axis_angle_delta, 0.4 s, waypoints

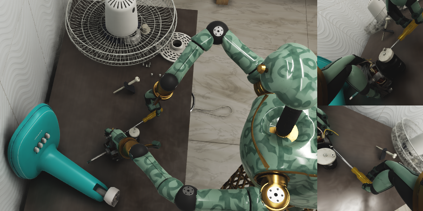R 421 -168 54, -20 30 -93, 66 -67 -35, 12, tips 12 26 104, 17 50 106, 3 51 106. L 531 -36 49, 13 -11 -99, -68 72 -17, 71, tips 4 1 103, 19 -84 106, 4 -81 105. Camera 373 714 1615, 2 -50 -86, -100 -9 3

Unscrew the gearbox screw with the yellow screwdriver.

right position: -0.1 0.2 0.2; rotation: -0.73 -0.68 0.01 23.3; gripper: 0.0; thumb: 0.2 1.2 -0.3; index: 0.0 -0.9 -0.3; middle: 0.0 -0.3 -0.1
left position: -0.1 -0.1 -0.4; rotation: -0.73 -0.09 -0.67 0.4; gripper: 5.6; thumb: 1.1 -4.8 -1.0; index: -0.2 3.1 0.2; middle: 0.0 1.7 -0.1
